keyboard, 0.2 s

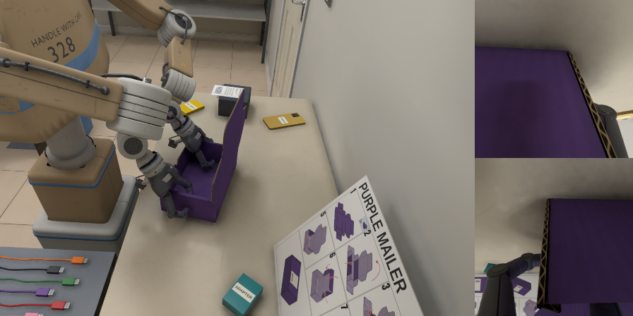R -81 671 553, 56 82 -13, 23 0 97, 4, tips 0 -15 129, 0 6 130. L -28 698 773, 57 82 1, 7 -6 100, 5, tips 0 11 129, 0 -11 129. Base. Camera 702, 4 66 75, 100 -6 0

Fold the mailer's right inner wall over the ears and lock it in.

R> f2 x4 L> x5
